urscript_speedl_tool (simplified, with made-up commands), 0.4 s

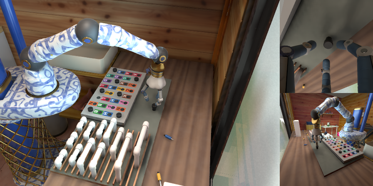R 76 835 921, -6 100 -6, 99 5 -9, 48, tips 0 -32 146, 28 16 147, -28 16 146. Base. Camera 920, 0 65 76, 100 -1 0

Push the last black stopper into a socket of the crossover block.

speedl(in_tool([-0.001, 0.010, 0.016, 0.00, 0.00, 0.00]), a=5)
rq_move(168)
set_thumb([0.000, 0.000, 0.000])
set_index([0.000, 0.000, 0.000])
set_middle([0.000, 0.000, 0.000])
set_base([0.000, 0.000, 0.000])
